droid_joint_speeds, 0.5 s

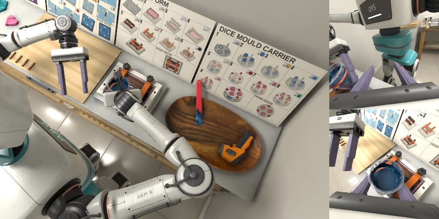R joints 106 35 -109 123 -97 40 43, 407 27 109, 21 56 -80, 78 -59 -22, 72. L joints 50 53 -50 101 136 -100 -88, 291 142 146, -64 -65 -40, -69 72 -7, 75. Torso joints 379. Base. Camera 238 -361 962, 25 21 -94, 64 -77 0

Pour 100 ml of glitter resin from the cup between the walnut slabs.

[-0.09, 0.19, 0.01, 0.30, -1.01, 0.08, 0.49, 0.51, 0.00, 0.00, 0.00, 0.00, 0.00, 0.00, 0.00, 0.42, 0.001, 0.000, 0.000, 0.000]
